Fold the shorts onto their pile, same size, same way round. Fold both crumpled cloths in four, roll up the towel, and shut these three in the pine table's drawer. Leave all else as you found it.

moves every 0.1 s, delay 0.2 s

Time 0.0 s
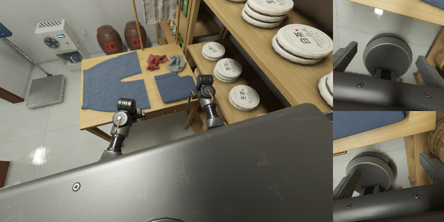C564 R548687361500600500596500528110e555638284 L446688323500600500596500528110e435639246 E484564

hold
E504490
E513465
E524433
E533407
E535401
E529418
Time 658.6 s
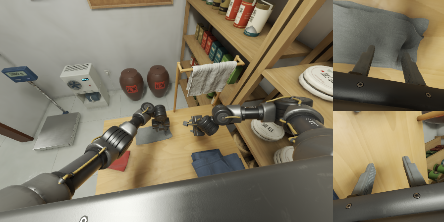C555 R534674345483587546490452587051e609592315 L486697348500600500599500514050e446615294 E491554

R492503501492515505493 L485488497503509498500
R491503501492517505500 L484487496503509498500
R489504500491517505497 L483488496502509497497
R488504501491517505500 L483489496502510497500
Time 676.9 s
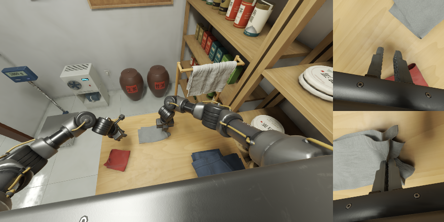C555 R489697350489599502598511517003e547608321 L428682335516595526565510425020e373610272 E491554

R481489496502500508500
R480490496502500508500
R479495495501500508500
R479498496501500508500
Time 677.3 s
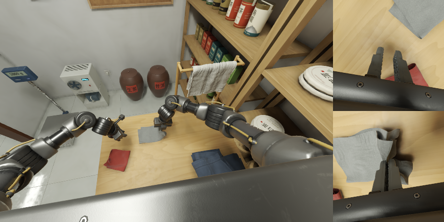C555 R483693348479598504596520517003e551609320 L428682335516595526565510425020e373610272 E491554

R479503496501500508500
R480506496502500507500
R481509496502500507500
R483511496501500506500
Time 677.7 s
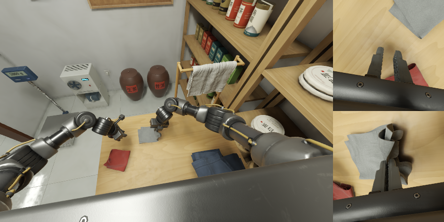C555 R475692347469595505594529518003e552611318 L428682335516595526565510425020e373610272 E491554

R484513496501500506500
R486513497501500506500
R488513498501500505500
R492512498501500504500e496503496
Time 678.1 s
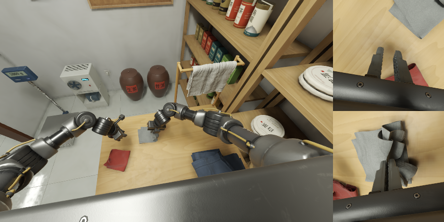C555 R469697345462592506591536518003e549614316 L428682335516595526565510425020e373610272 E491554

R494509498501500503500
R496506499
hold
hold
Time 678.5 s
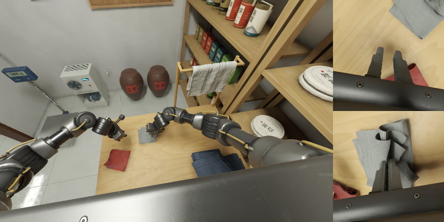C555 R466701345458590508590540519003e548616314 L428683335516595526565510425020e373610272 E491554

R500501500
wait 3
R499500499500500500510
R498500499500500501517
R496500499
R496498500500500500511
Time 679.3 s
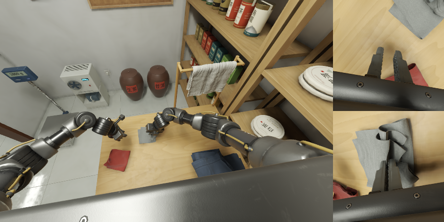C555 R465702345458590508590540519003e547616313 L428683335516595526565510425020e373610272 E491554

R497494500
R500489501
R502481500
R504474501500500500503
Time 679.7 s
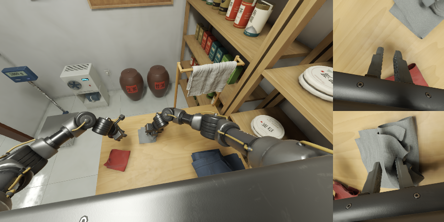C555 R464701344458590508589541519027e546616313 L428683335516595526565510425020e373610272 E491554

R505474500501498500500
R507478501502496499500
R508483500505493498500
R510485502507492497500
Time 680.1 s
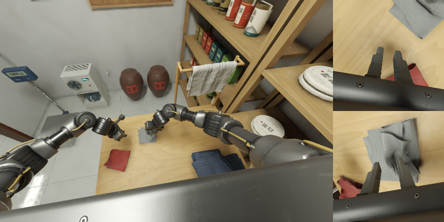C555 R465693345458590508589540519030e550615315 L428683335516595526565510425020e373610272 E491554

R514488500507490497500
R516488501507490497500
R520490500507489496500
R522489500508489496500e522491508
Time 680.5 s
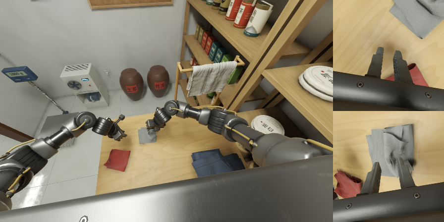C555 R469686345459591511588536531030e556613318 L428683335516595526565510425020e373610272 E491554

R526491500508489496500e525491507
R528492500508490497500e528492505
R530494500507490497500
R531495500507490497500
